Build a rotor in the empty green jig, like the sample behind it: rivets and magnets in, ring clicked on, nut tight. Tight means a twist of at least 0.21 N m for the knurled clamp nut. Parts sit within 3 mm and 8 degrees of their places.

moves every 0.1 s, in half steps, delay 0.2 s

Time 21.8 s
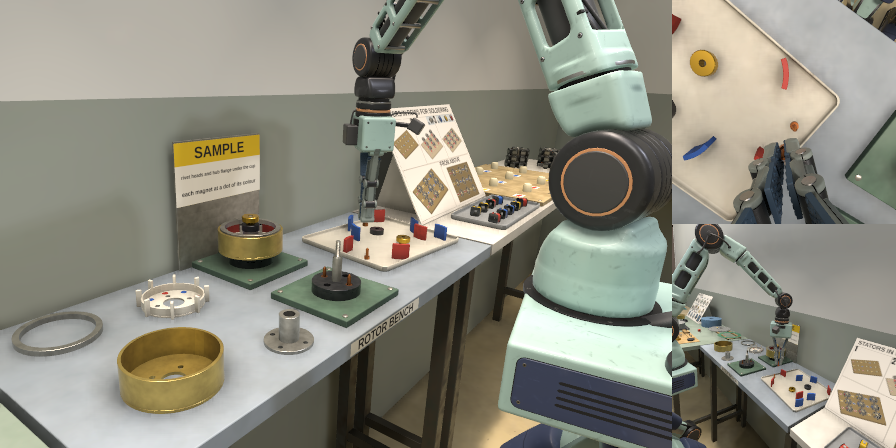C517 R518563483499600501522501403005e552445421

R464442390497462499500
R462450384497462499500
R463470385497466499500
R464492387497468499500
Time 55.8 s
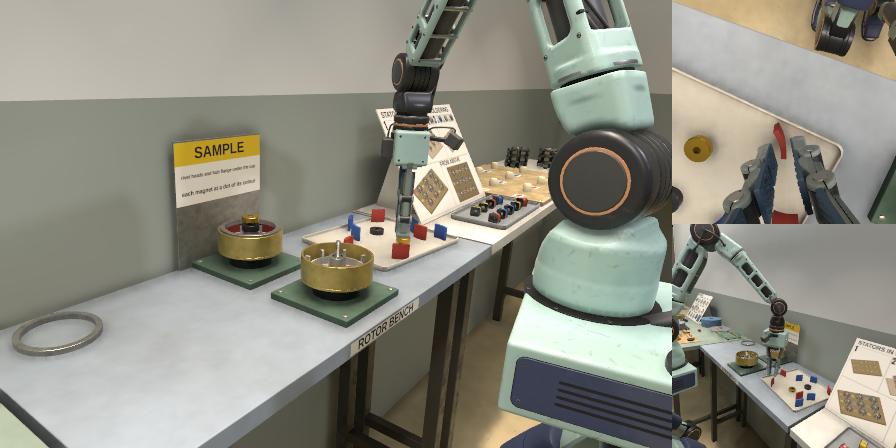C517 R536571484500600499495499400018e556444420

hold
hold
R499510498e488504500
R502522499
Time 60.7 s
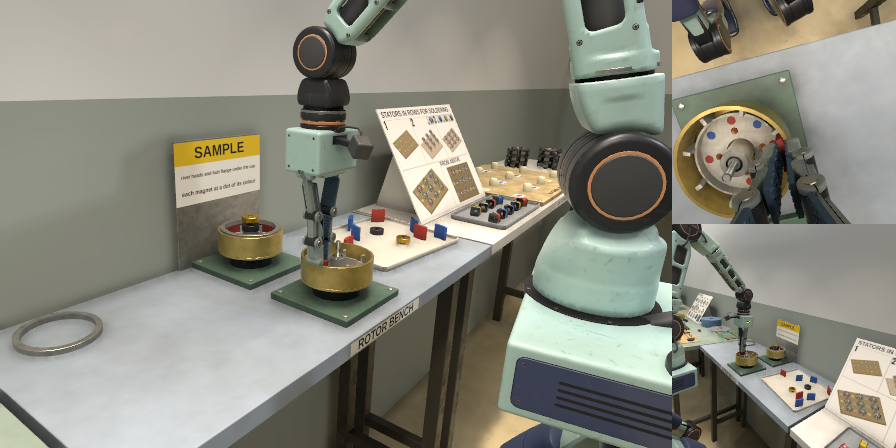C517 R497565430500600500441500419007e556439397

R500500500500500500514
R500498500500500500506
hold
hold
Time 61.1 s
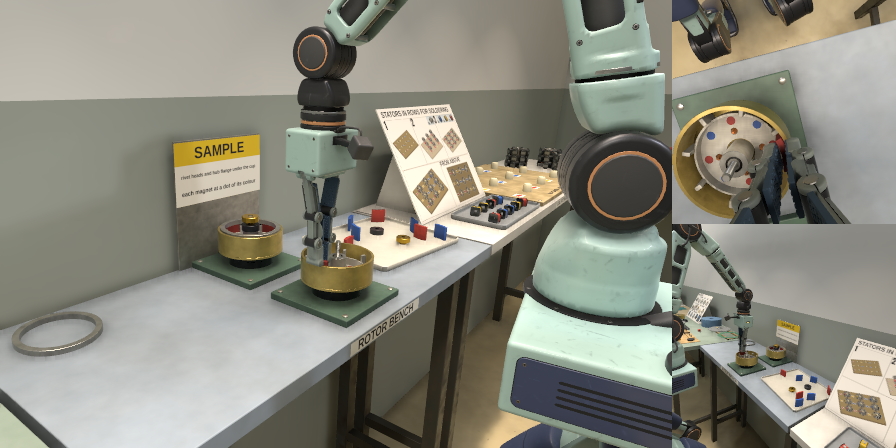C517 R497565430500600500441500419010e555439397

R500498500
R501486502
R503470505500500500504
R516454521500502500500
R530444542500504500500
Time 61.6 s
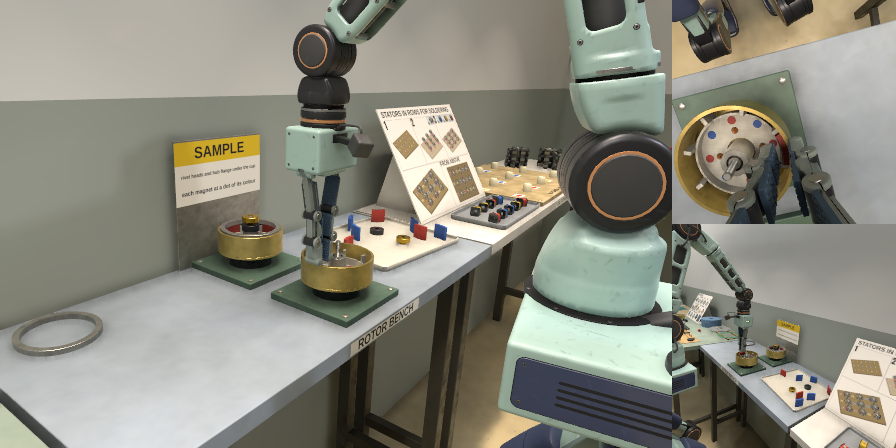C517 R497564430500600500441500419013e557438397

R549454571500508500500
R564472590500510500500
R569490598500510500500
R570502600500510500500
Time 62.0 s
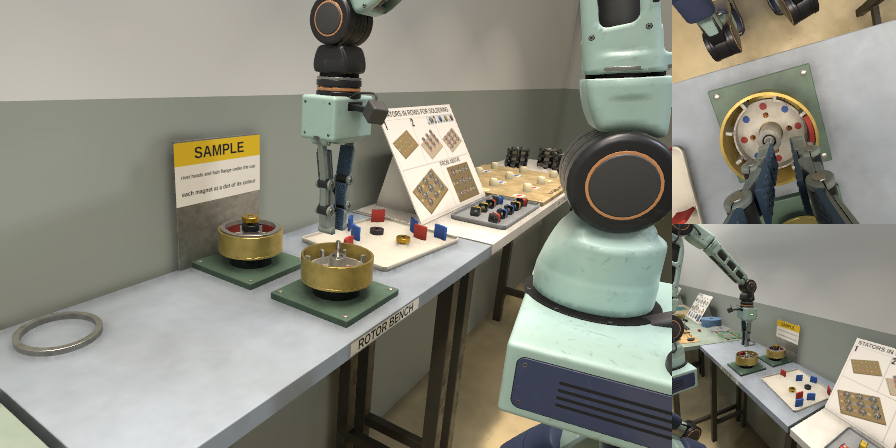C517 R504553439500600500439500421017e565436396

R571512602501512497500
R571518602501512497500
R570520600502512499500
R569520598503512501500
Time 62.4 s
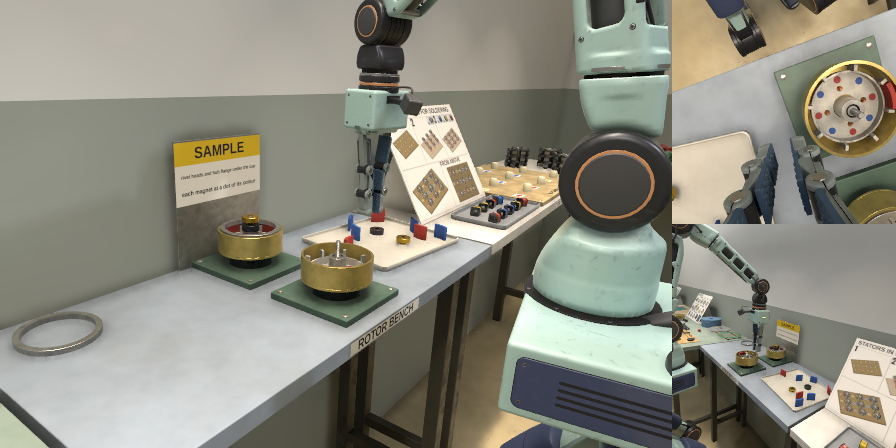C517 R522553463500600499432499427017e563438403

R571520597502512499500
R569522598502512499500
R569522598502512499500
R573522601502512499500
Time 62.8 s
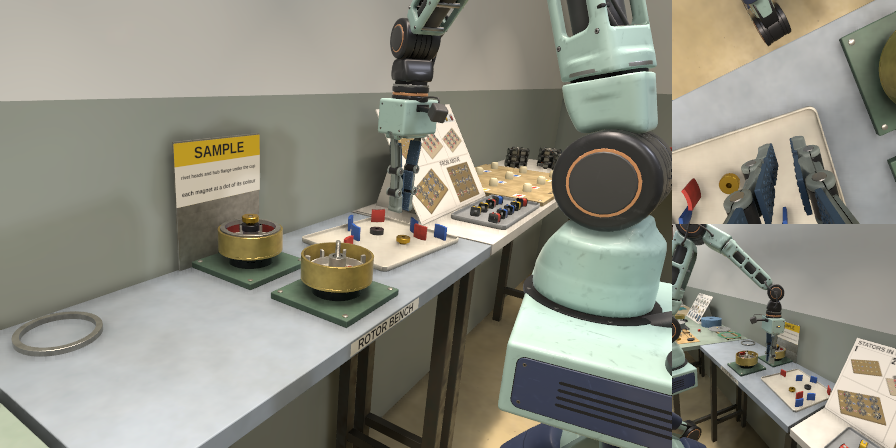C517 R536557481499600499426499433017e559440412

R571522602502510499500
R568524597503510501500
R560532585504508499500
R549538571502506499500
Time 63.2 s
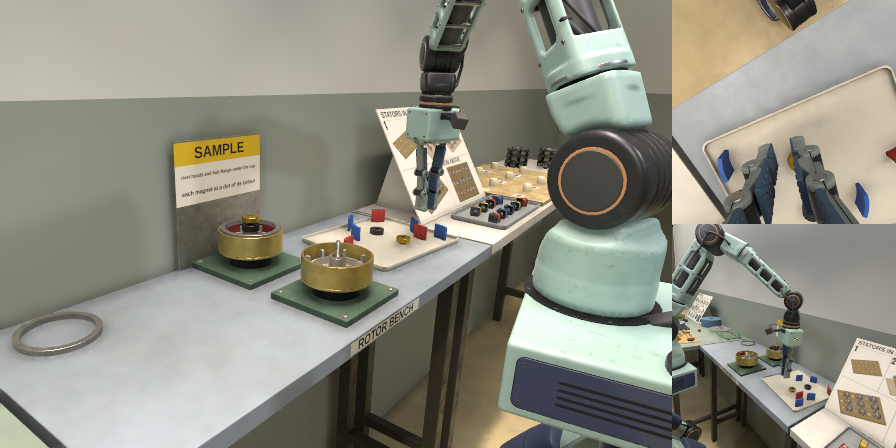C517 R554563505499600498420498440017e555450433

R530538545502504499500e493534545
R512534518
R501518502
hold
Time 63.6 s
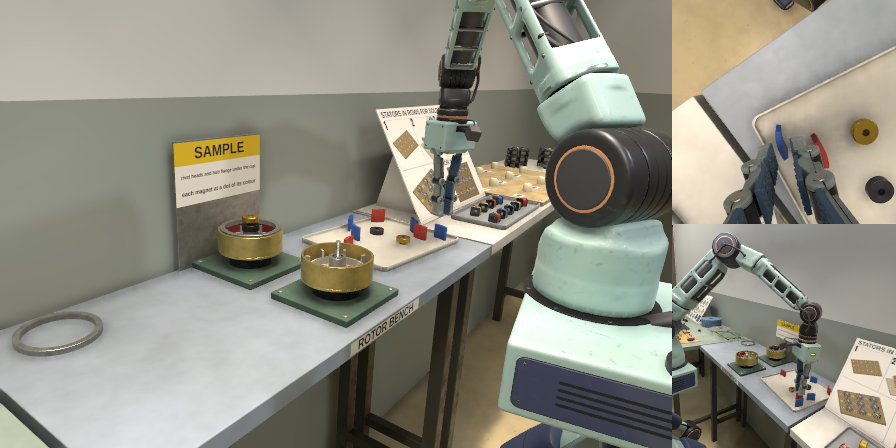C517 R563570518499600498418498443017e555457442

hold
hold
R498510501500498500500
R498522501500496500500
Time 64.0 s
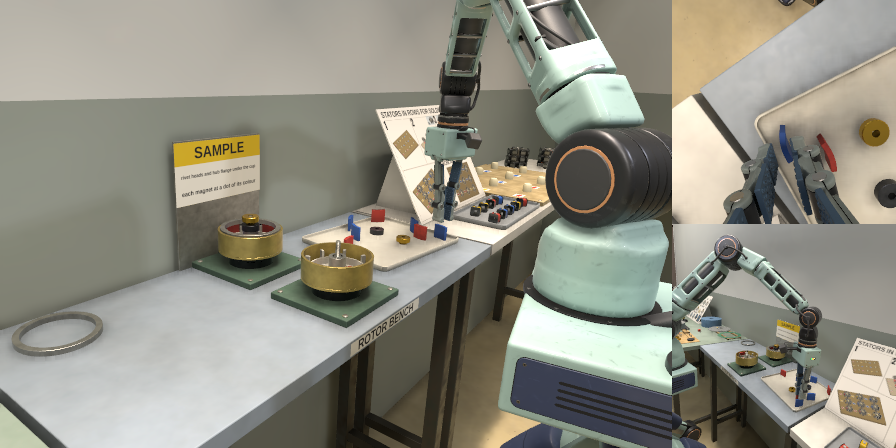C517 R563572518500600499418499443017e555457443

R498524501
R500516500500500500483
R500508500
hold
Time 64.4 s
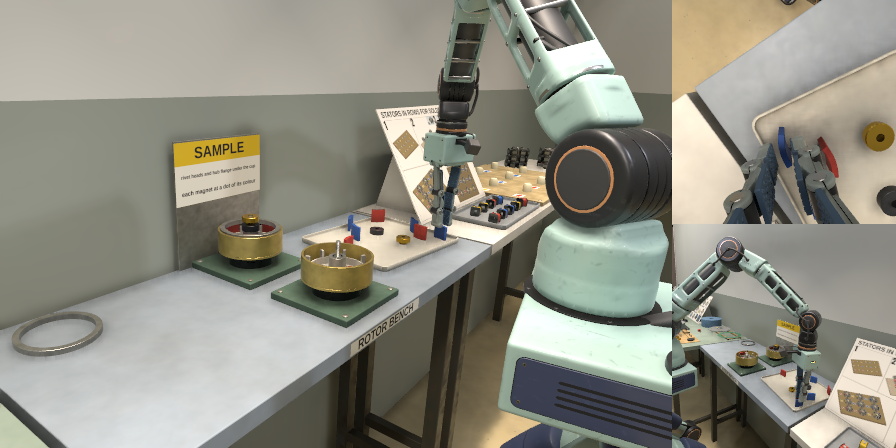C517 R563576518500600499419499442017e555459445

hold
hold
hold
hold
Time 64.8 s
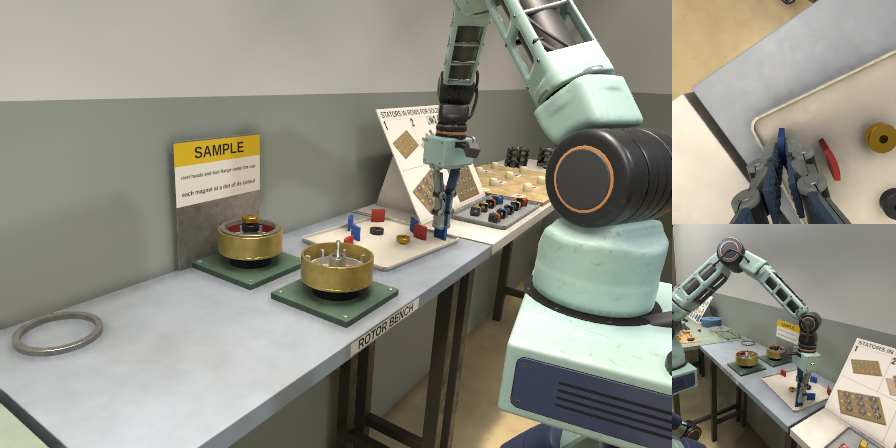C517 R563577518499600499418499442007e555459445

R499488498
R497472495
R486450475500504500500
R475438454500508500500
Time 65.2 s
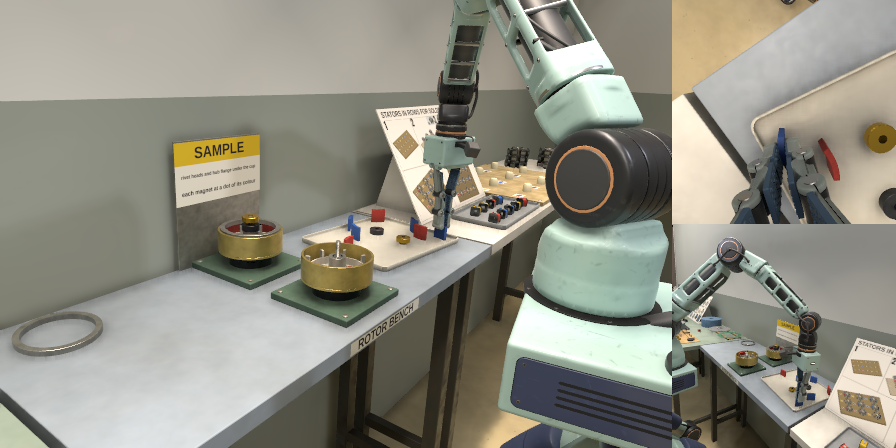C517 R563576518499600499418499442007e555459445

R460438431500512500500
R450448413500514500500
R445460405497516499500
R443468401497518499500
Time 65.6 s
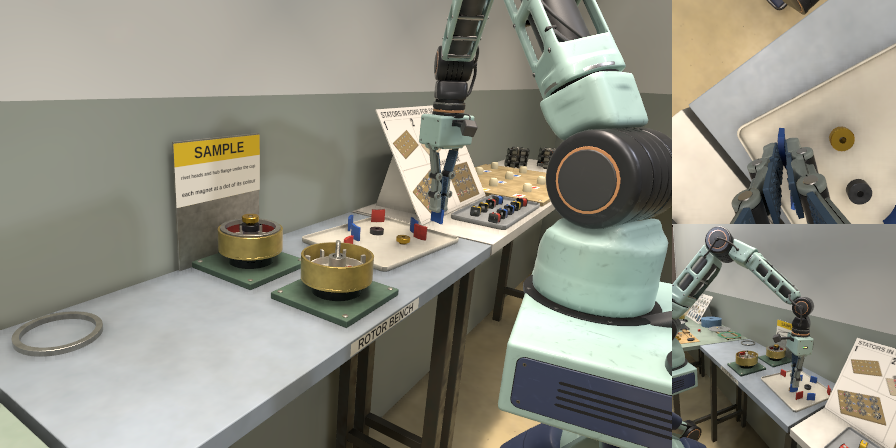C517 R557564509499600500415500447007e555450432

R442474400497520499500
R440476398497520499500
R442478400498520501500
R442478400498520501500
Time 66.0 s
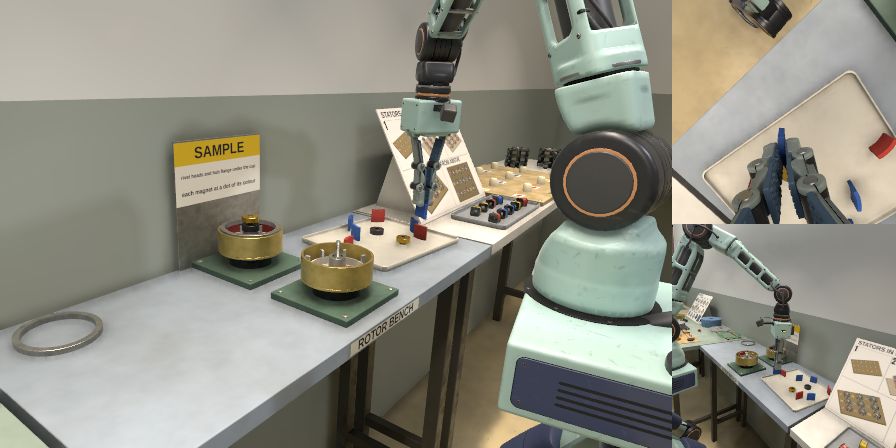C517 R544556488500600501409500458007e558441413

R442478400497518499500
R442480400497516499500
R440486398498516501500
R444496403498514501500
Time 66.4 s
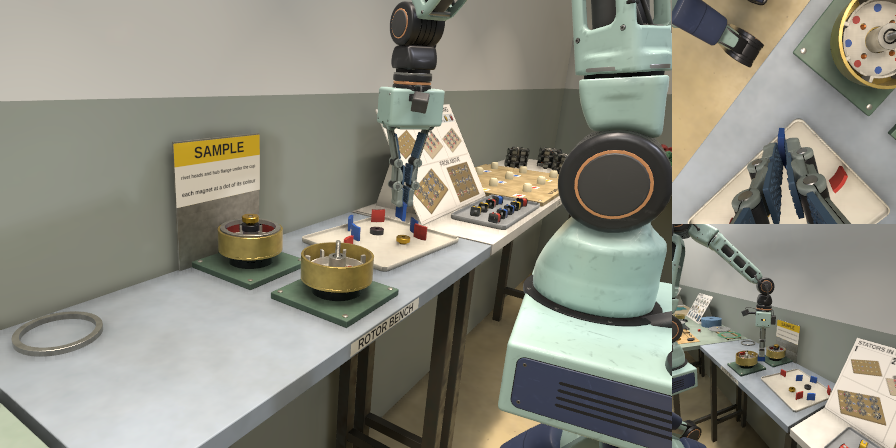C517 R531551466500600501404500472007e568436400

R452512419498512501500
R467528443498508501500
R482534469497504502500
R492530488
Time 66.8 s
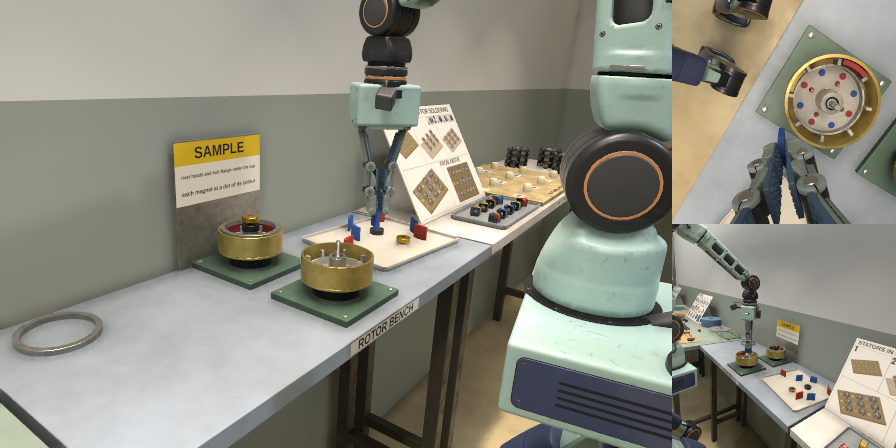C517 R519550446501600501402501482007e574435394

R497518499498502501500
hold
hold
hold
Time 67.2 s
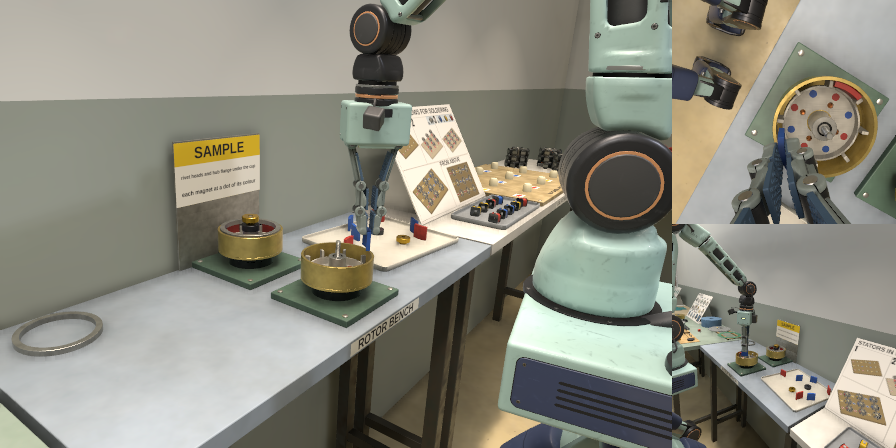C517 R516557442500600500401500485007e570436395

R503506501500498500500
R503514501
R503520501
R502522499
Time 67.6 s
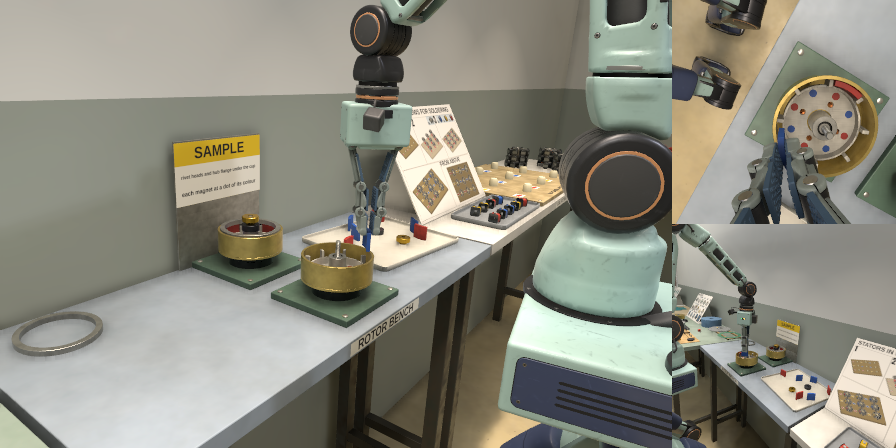C517 R516557442500600500401500484007e570436395

R502524499
R500524500
R501518502
R501514502
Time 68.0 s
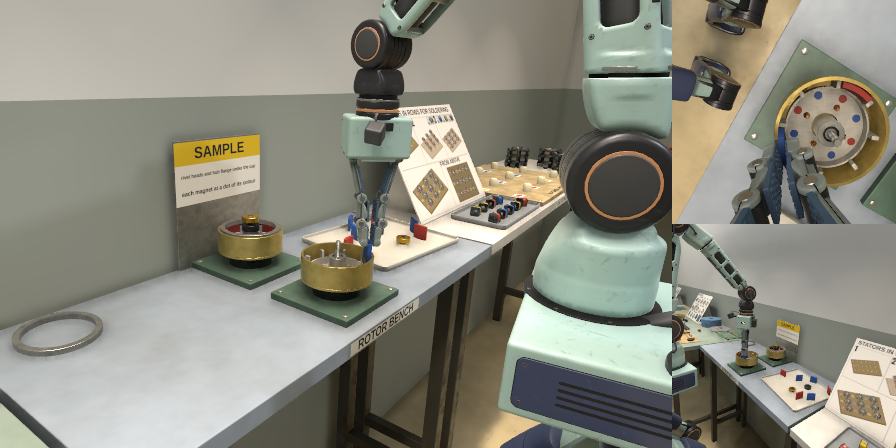C517 R517562442500600500401500484007e567436396

hold
hold
hold
R500500500500500500515
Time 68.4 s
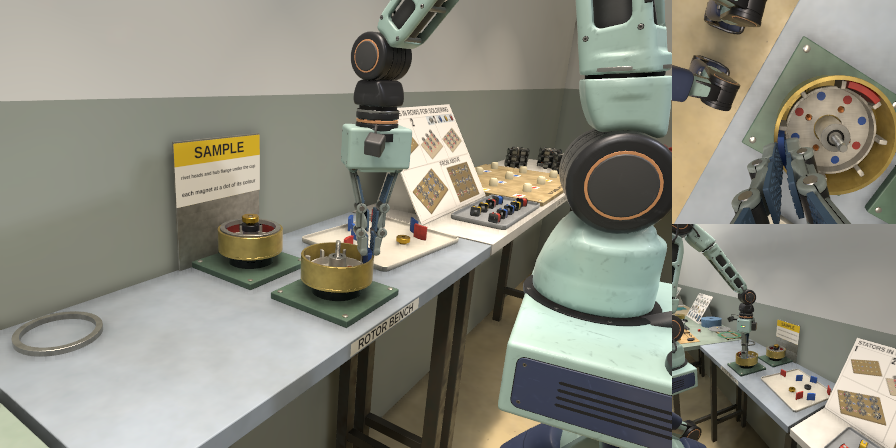C517 R517565442500600500401500484007e564437397

R500500500500500500506
hold
hold
R501494502
